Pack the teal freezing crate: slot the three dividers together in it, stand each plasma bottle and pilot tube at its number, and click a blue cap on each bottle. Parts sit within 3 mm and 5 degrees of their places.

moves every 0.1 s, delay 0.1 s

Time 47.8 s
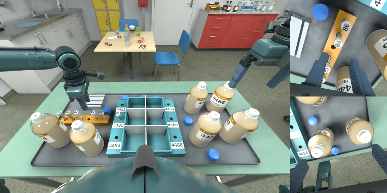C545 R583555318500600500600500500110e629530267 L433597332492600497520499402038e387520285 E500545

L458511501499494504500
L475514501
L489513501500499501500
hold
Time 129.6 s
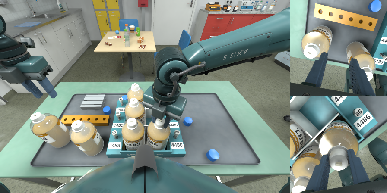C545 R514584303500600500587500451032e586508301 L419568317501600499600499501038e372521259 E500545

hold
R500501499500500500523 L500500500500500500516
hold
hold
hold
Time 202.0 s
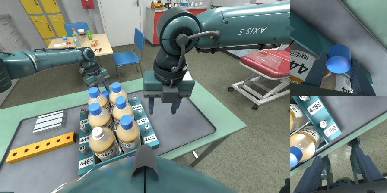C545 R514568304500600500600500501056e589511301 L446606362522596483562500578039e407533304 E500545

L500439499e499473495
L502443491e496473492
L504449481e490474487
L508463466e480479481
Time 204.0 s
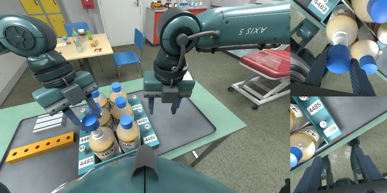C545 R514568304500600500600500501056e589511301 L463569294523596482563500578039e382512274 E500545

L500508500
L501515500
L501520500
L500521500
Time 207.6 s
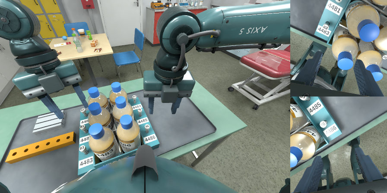C545 R514568303500600500600500501056e589511301 L447565302512598484584498554056e379515271 E500545

L450493529509530504500e490510485
L451499528509528503500e489513484
L454504526508525503500
L467510519506517502500
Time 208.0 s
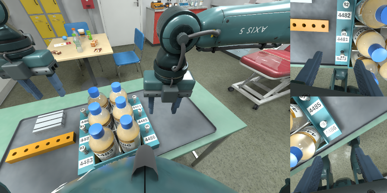C545 R514568304500600500600500501056e589511301 L426563314503600495599498513056e374519264 E500545

L482514511503509501500
L492511505
hold
hold
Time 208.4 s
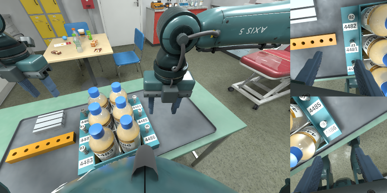C545 R514568304500600500600500501056e589511301 L419567318501600499600499501056e372523261 E500545

hold
hold
hold
hold
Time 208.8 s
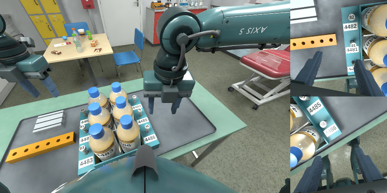C545 R514568304500600500600500501056e589511301 L419567318501600499600499501056e372523261 E500545

hold
hold
hold
hold
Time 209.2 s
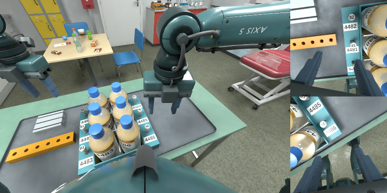C545 R514568304500600500600500501056e589511301 L419567318501600499600499501056e372523261 E500545

done
